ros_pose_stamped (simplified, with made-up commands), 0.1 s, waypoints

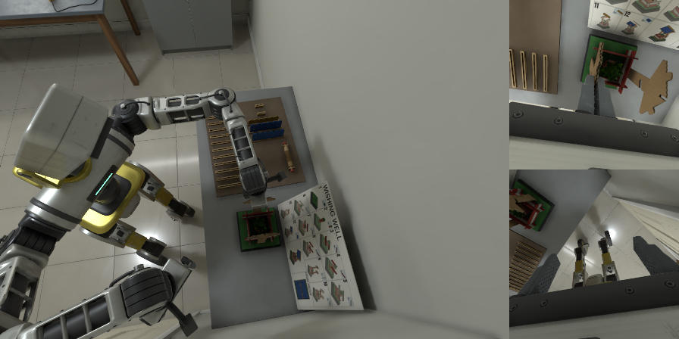R 450 -143 449, 0 0 -100, -10 -100 0, 110. L 526 200 263, 14 9 -99, 55 -84 0, 3. Base. Camera 584 -62 1123, -13 38 -92, 91 42 4
right_pose: {position: {x: 0.4500, y: -0.1435, z: 0.4491}, orientation: {x: 0.999, y: -0.048, z: 0.002, w: 0.002}}
right_gripper: {position: 0.1100}
left_pose: {position: {x: 0.5262, y: 0.1999, z: 0.2628}, orientation: {x: -0.955, y: -0.284, z: -0.082, w: 0.024}}
left_gripper: {position: 0.0033}
base: {forward: 0.0000, left: 0.0000, turn_left: 0.000}

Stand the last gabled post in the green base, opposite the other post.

right_pose: {position: {x: 0.4496, y: -0.1435, z: 0.4495}, orientation: {x: 0.999, y: -0.048, z: -0.001, w: 0.003}}
left_pose: {position: {x: 0.5263, y: 0.2008, z: 0.2519}, orientation: {x: -0.955, y: -0.284, z: -0.086, w: 0.023}}
left_gripper: {position: 0.0000}
base: {forward: -0.0002, left: 0.0001, turn_left: 0.000}
